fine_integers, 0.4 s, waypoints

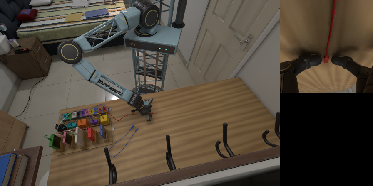R 401 138 7, -23 36 -90, -93 -37 9, 22, tips 0 -23 157, 30 125 157, 0 22 160, -30 123 159. Camera 904 252 1016, -54 -21 -81, -31 95 -4
40056,13826,658,-23900,16535,6032,2154,0,-2313,15676,3034,12473,15697,0,2171,15979,-3034,12264,15890

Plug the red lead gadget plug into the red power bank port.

39945,13841,970,-23893,16581,6071,2249,0,-2430,15893,3034,12484,15721,0,2200,15994,-3034,12455,15677
